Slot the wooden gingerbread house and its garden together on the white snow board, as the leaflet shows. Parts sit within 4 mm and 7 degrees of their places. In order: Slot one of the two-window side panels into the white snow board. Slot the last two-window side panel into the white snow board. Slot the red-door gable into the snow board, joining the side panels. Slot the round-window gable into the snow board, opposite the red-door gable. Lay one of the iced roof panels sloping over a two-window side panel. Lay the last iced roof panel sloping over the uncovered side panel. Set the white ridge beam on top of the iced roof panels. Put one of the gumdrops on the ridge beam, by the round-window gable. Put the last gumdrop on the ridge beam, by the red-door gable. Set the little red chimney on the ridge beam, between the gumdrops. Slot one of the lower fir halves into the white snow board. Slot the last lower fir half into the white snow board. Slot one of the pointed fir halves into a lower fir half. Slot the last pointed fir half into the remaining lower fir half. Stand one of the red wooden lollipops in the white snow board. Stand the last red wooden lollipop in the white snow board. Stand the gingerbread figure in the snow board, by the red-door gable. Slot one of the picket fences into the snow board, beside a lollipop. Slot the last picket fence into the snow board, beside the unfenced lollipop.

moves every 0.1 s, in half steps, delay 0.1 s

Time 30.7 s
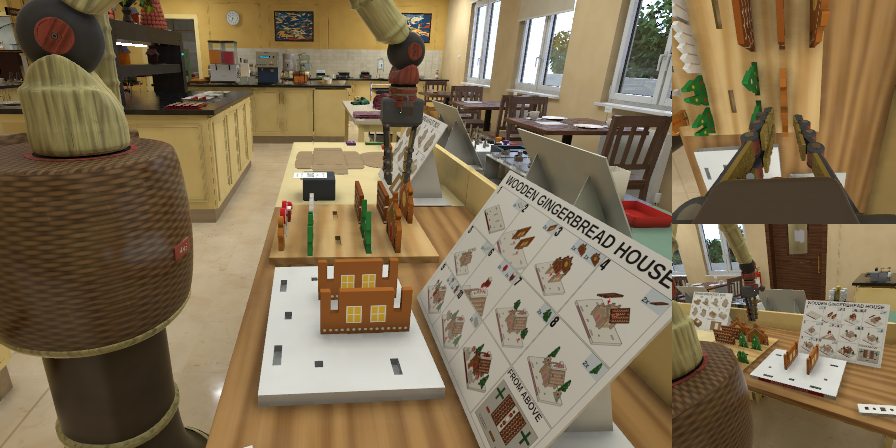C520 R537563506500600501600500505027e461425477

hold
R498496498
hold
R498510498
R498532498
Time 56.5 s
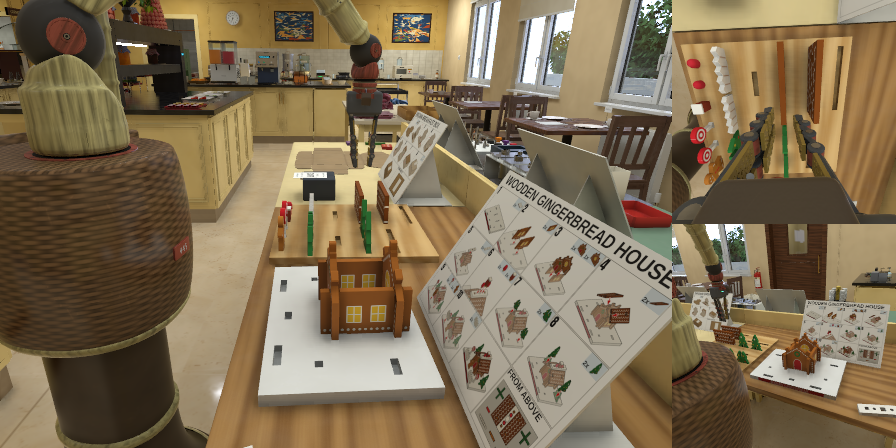C520 R517564551500600499600500505027e451431501

R497558521
R498538502
hold
hold
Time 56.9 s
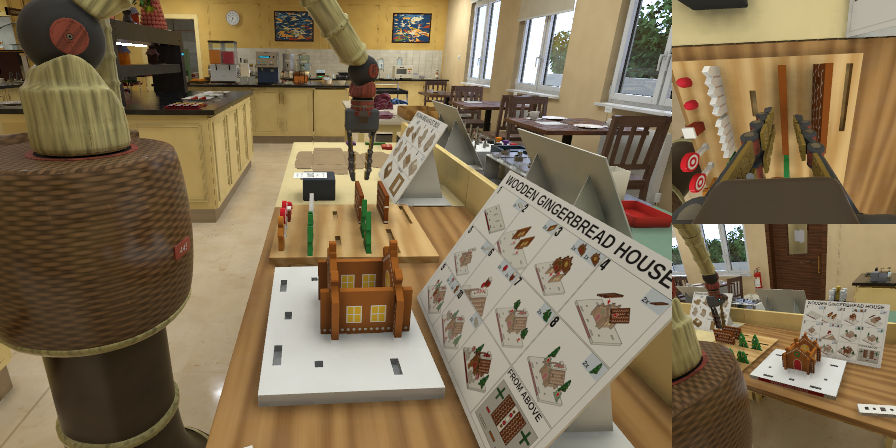C520 R517574556500600500600500505027e453437504

Re512500508
hold
R500498498
R500500498
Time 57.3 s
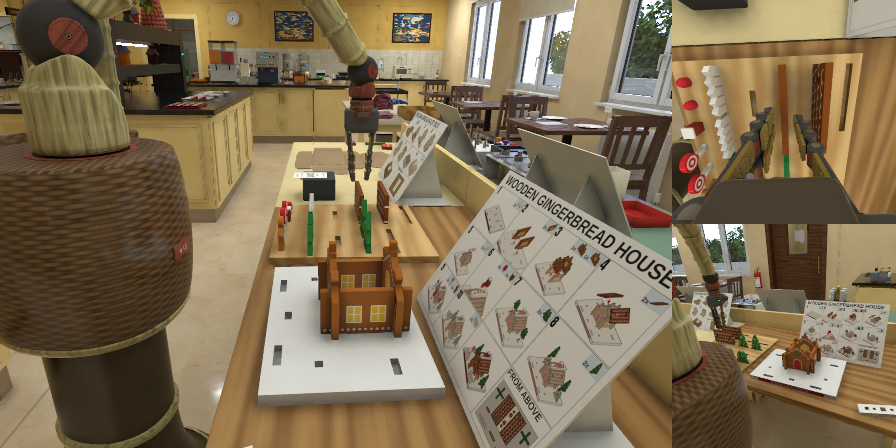C520 R517574556501600500600499505027e454436505

R497522497
R497546497
R498560498
R500554500502500498500
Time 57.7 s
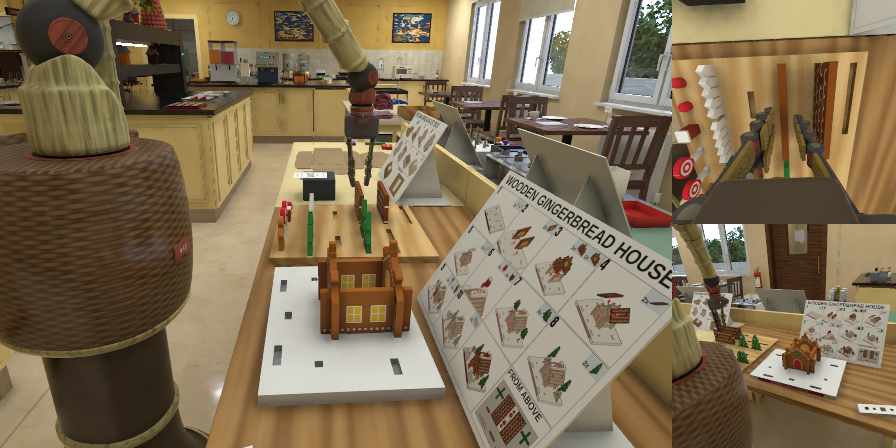C520 R517580555500600500600500505027e455440506

R496532499
hold
hold
R497496497500500500473
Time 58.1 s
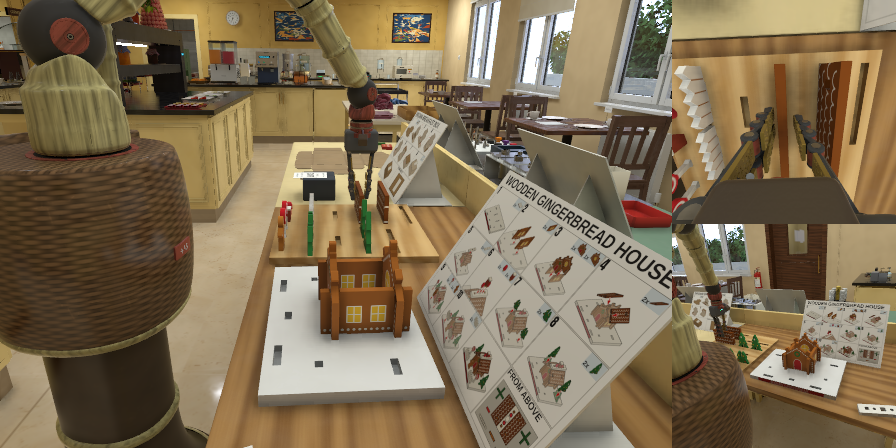C520 R517588556501600500600499505027e457445507

hold
hold
hold
hold
